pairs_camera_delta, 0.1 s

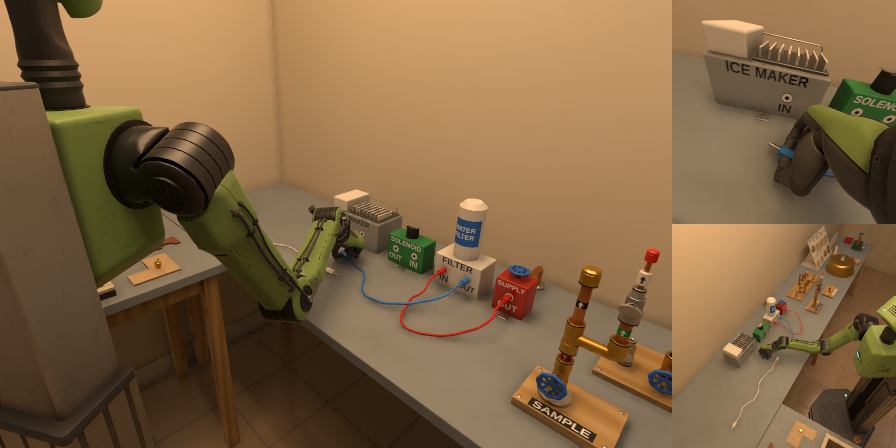R 23 101 1178, -21 73 65, 85 -20 49, 2, tips 18 35 105, 18 57 108, 7 46 63, -10 43 55. Base. Camera 567, 0 -92 -40

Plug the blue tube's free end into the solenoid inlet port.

position x=-4 y=+4 z=+4 rotation rx=+0.7 ry=-1.3 rz=-1.2 grip=-2 thumb thumb_x=+2 thumb_y=+15 thumb_z=-8 index index_x=+3 index_y=-14 index_z=-9 middle middle_x=+0 middle_y=+0 middle_z=+0 ring ring_x=+0 ring_y=+0 ring_z=+0
